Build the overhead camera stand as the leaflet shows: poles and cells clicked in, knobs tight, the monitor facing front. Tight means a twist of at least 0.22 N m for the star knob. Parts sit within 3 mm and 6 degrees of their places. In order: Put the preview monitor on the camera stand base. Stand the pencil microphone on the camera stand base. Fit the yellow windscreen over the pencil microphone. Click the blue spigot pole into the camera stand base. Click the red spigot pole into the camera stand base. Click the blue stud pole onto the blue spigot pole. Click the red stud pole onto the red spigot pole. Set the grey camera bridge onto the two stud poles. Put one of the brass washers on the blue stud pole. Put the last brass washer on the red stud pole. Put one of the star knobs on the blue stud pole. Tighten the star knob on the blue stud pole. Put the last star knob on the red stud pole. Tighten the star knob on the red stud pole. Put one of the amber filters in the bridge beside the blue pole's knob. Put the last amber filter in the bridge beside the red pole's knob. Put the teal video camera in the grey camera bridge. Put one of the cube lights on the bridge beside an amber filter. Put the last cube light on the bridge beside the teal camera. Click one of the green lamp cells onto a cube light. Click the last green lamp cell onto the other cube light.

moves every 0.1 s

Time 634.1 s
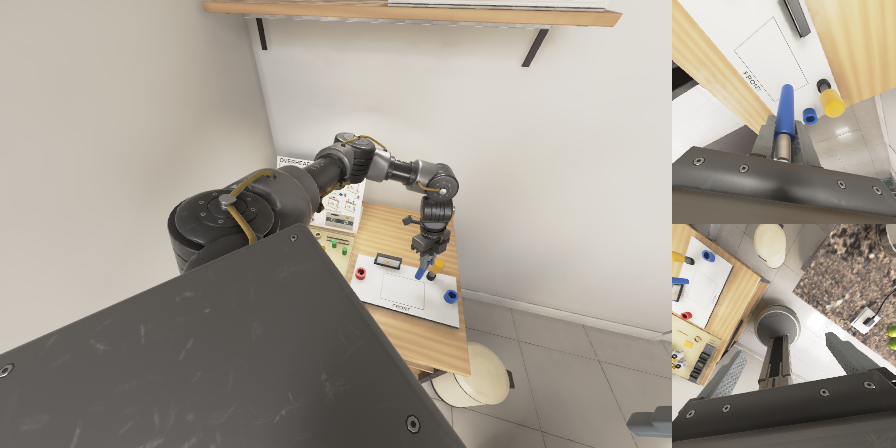C549 R585579237500600500554500416110e617500185 L577663346513597478586501552024e511578370 E558549

L553509482500480500500
L552509482501480499500
L550509483501481499500
L543509486501484499500
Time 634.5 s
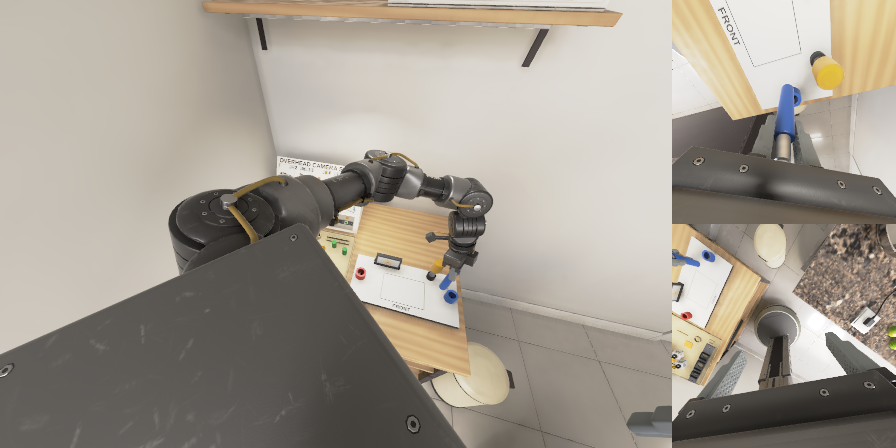C549 R585579237500600500554500416110e617500185 L598667339519597482568500573024e527582358 E558549

L531512490500488500500
L518515495500493500500
L507512498
L502505500501499499500
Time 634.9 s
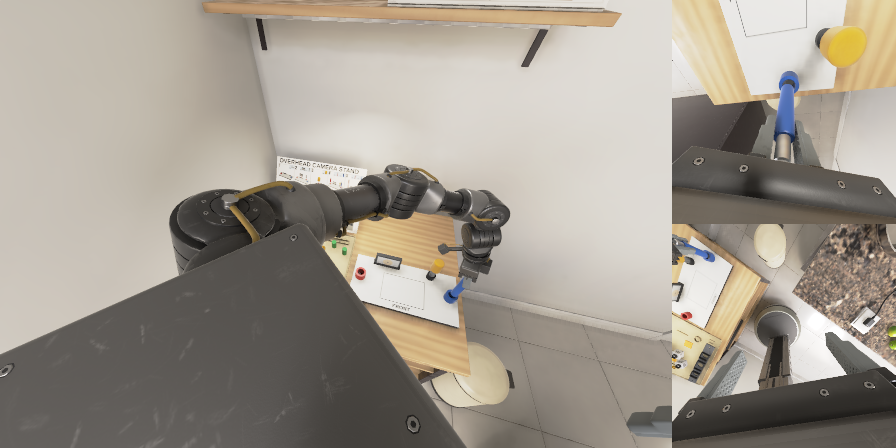C549 R585579238500600500554500416110e617500185 L607672336520597484559501581024e535585349 E558549

hold
hold
hold
hold
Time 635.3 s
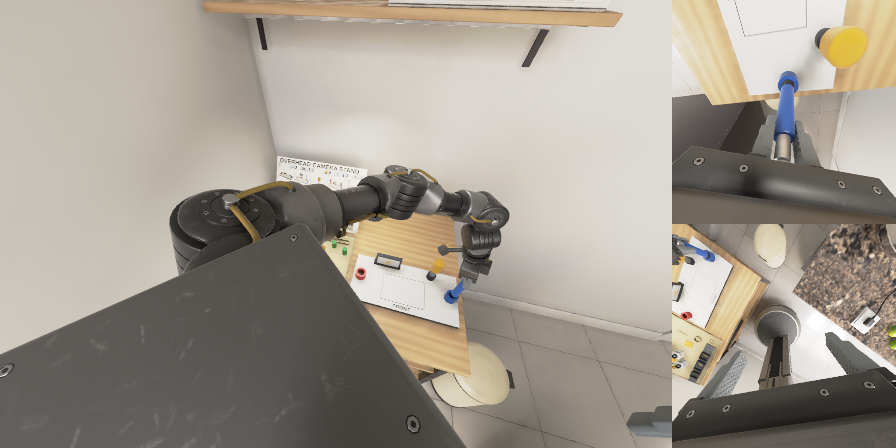C549 R585579237500600500554500416110e617500185 L608672336521597485558500581024e535585349 E558549

L500499500
hold
L500499501
hold
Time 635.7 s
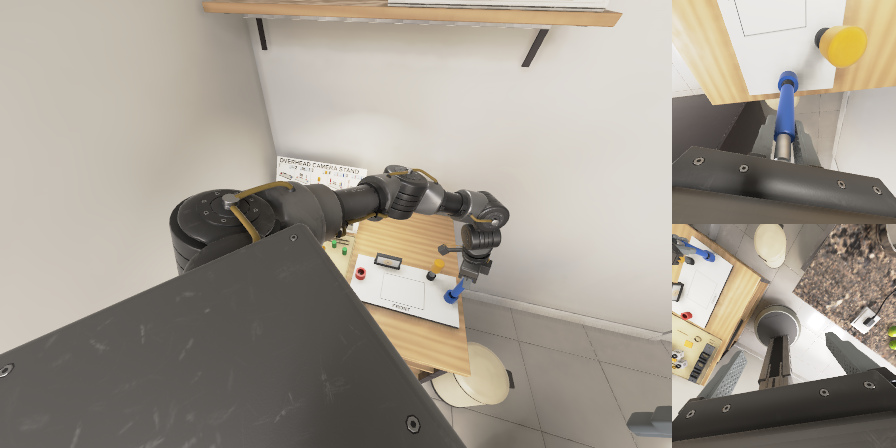C549 R585579237500600500554500416110e617500185 L607672336521597485558500581024e535585349 E558549

hold
hold
L499506500
L498513500
L498518500
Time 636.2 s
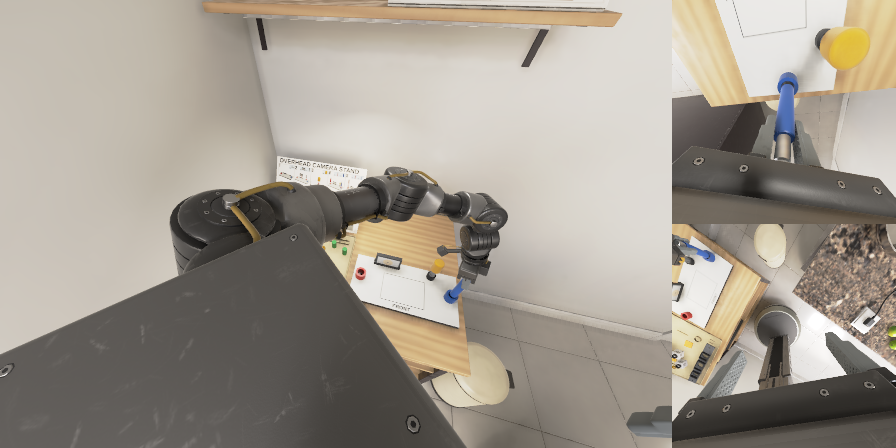C549 R585579238500600500554500416110e617500185 L607675336521597485558500581024e535586348 E558549

L500517500
L500517500
L500515500
L500513500
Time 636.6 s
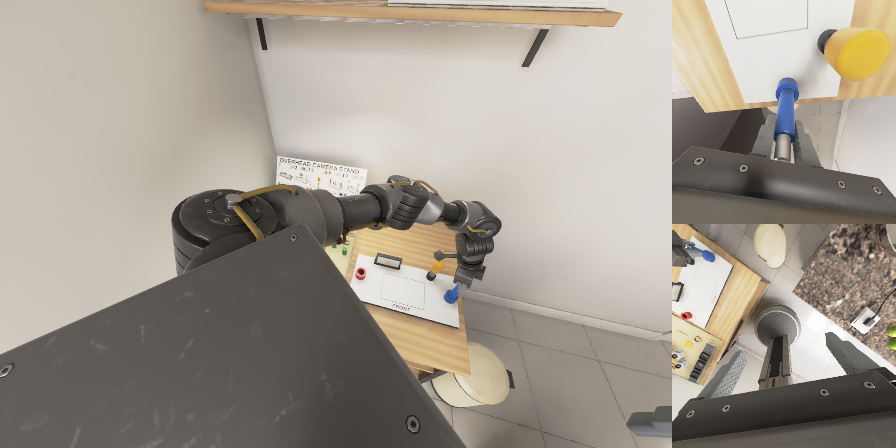C549 R585579237500600500554500416110e617500185 L607681336521597485558500581024e537590344 E558549

L500510500
L500510500
L500513499500500500500
L500514500
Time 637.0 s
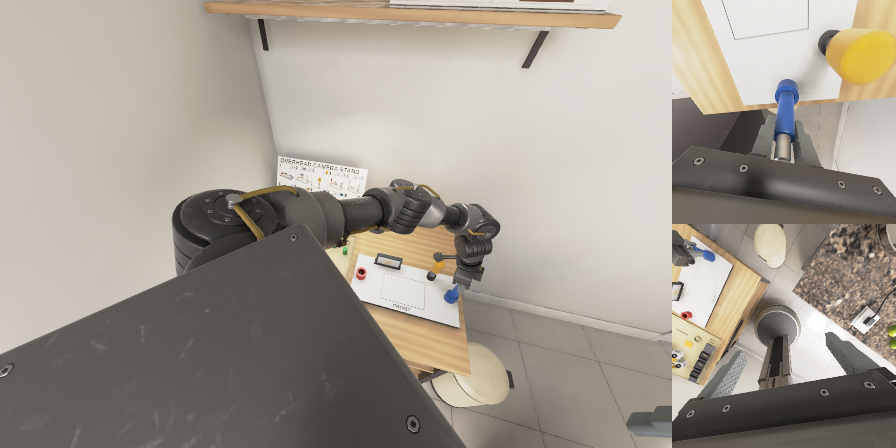C549 R586579238500600500554500416110e618500185 L608683337521597485558500581024e539591343 E558549

hold
hold
L500509500
L500505500
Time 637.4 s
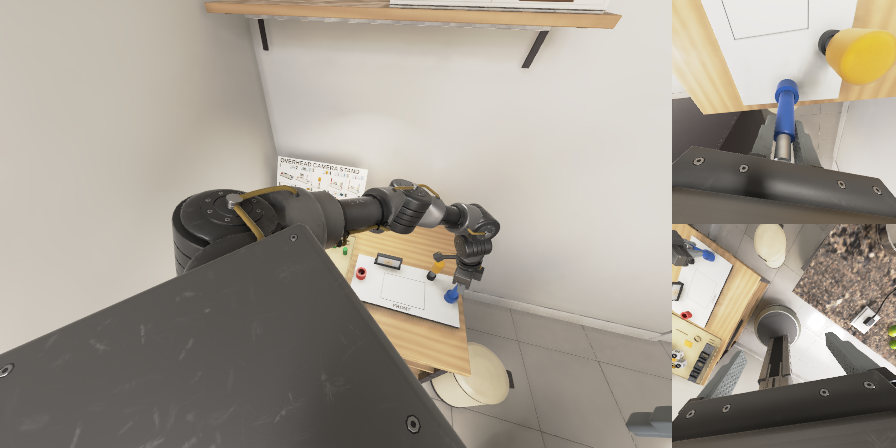C549 R585579238500600500554500416110e618500185 L608683337521597485558500581024e538591343 E558549

L500501500
L500497499
hold
L499496500
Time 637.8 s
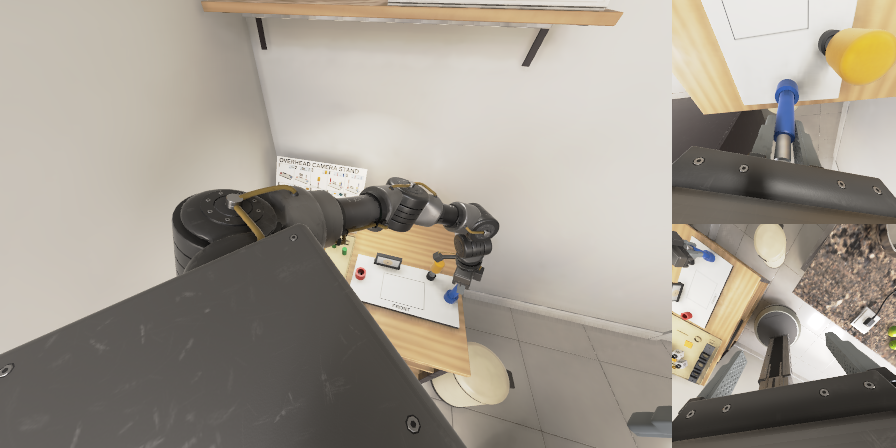C549 R585579237500600500554500416110e617500184 L607682336521597485558500581024e536591344 E558549

hold
hold
hold
L500497500500500500515
hold
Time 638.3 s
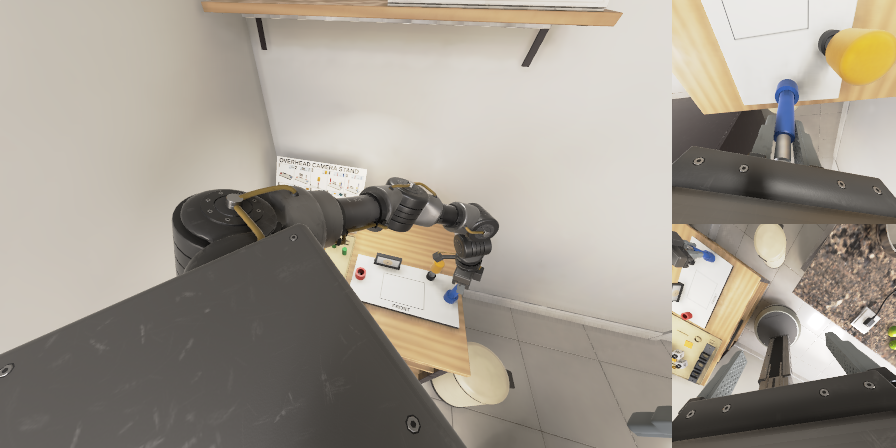C549 R585579237500600500554500416110e617500184 L607683336521597485558500581024e536591344 E558549

hold
hold
hold
hold
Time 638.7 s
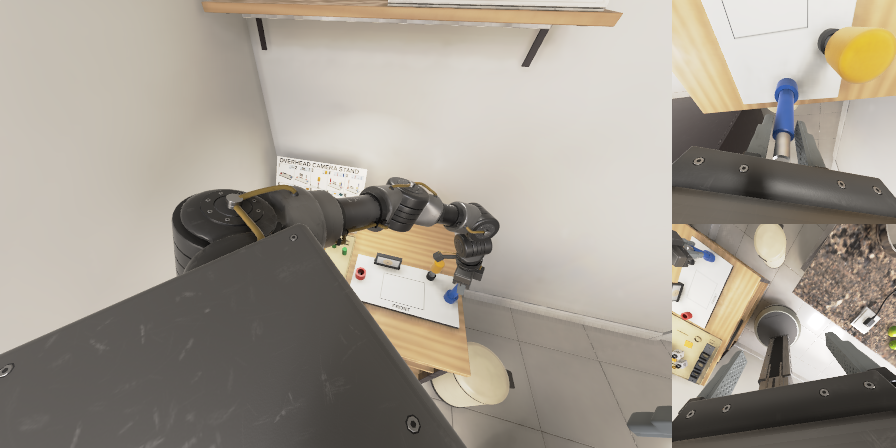C549 R585579237500600500554500416110e617500184 L607682337522596485558500581037e536591344 E558549

L499498499
hold
L499493499
L499478500
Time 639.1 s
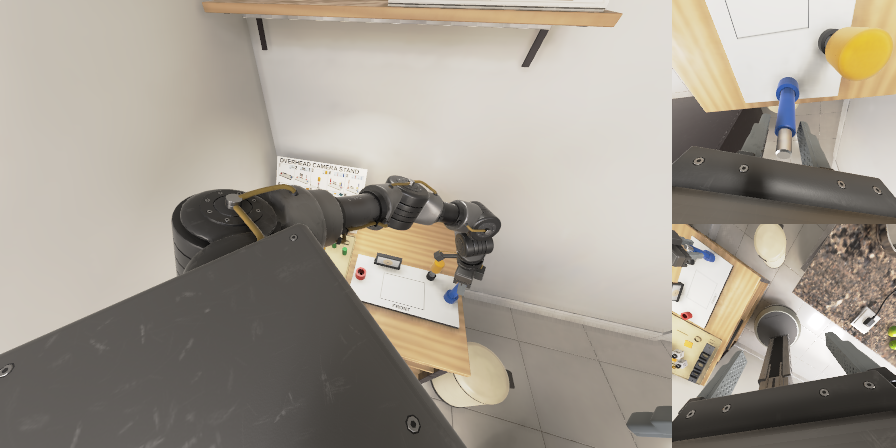C549 R585579238500600500554500416110e617500185 L607679336521597485558500581039e536590345 E558549

L500464501
L500457500e496475517
L497460501500501501508
L493468502500502501500
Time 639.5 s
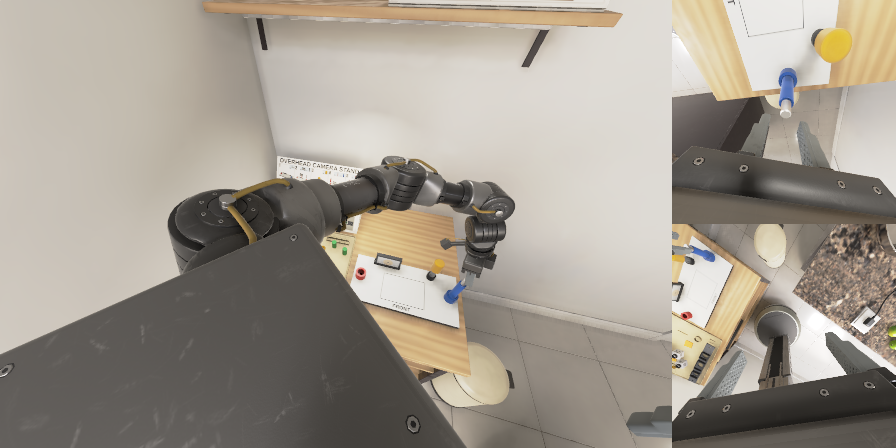C549 R585579238500600500554500416110e617500185 L607663337521597485559500581045e534581352 E558549

L482480508500506501500
L468492515500511501500
L456499522501514501500
L449502525501516502500
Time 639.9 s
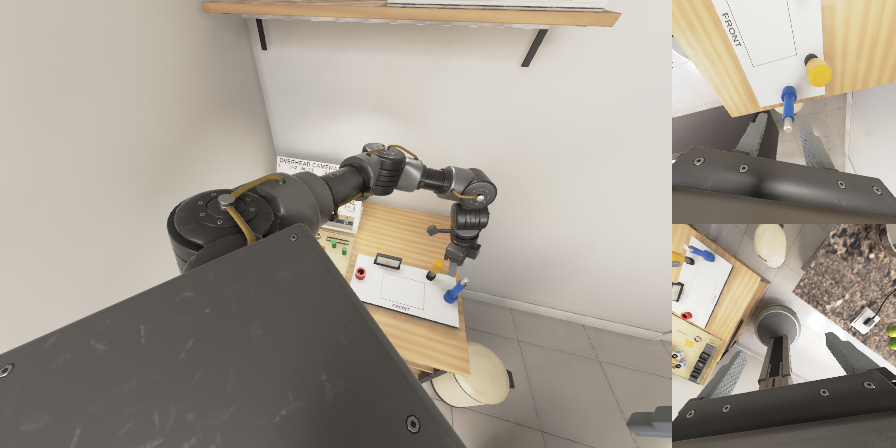C549 R585579238500600500554500416110e617500185 L593660343517597484571499571047e524578361 E558549

L448501525501517502500
L447501525501517502500
L447501525501517502500
L448501525502517502500
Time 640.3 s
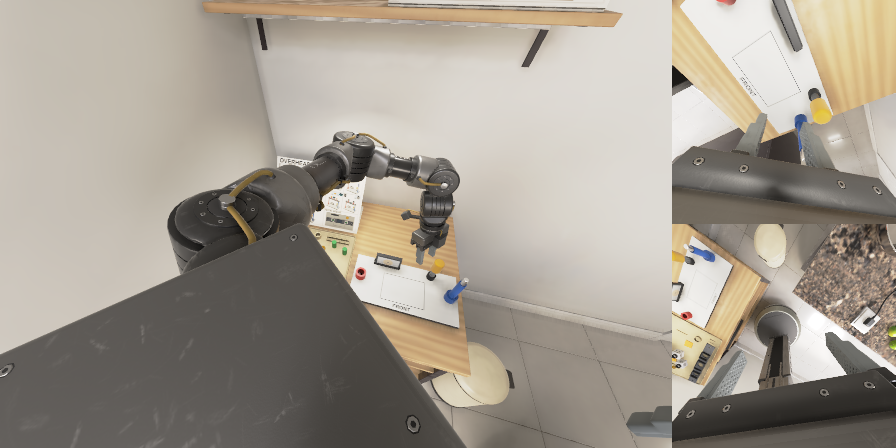C549 R585579238500600500554500416110e617500185 L571660354511598482586500552047e508577372 E558549

L448501525502517501500
L447502526502517501500e459489517
L447502526502516501500
L448501526502517501500
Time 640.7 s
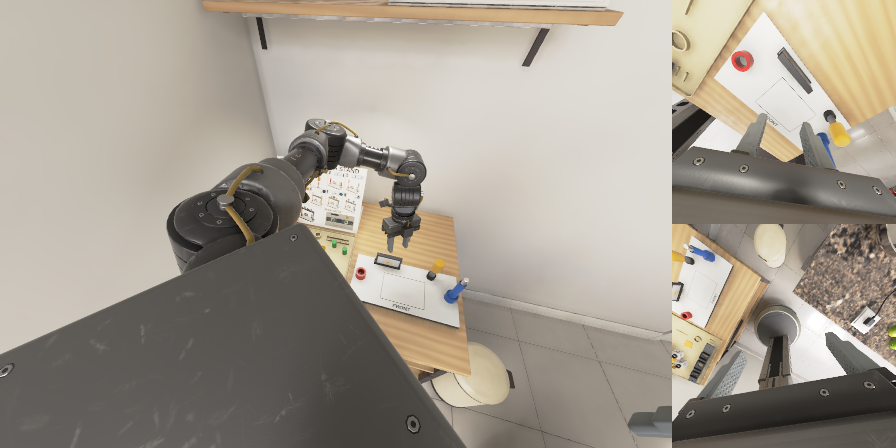C549 R585579237500600500554500416110e617499184 L550661364506598483595499530047e491573378 E558549

L448500526502517501500
L448501525502517501500
L449501526502516501500
L449501526502516501500
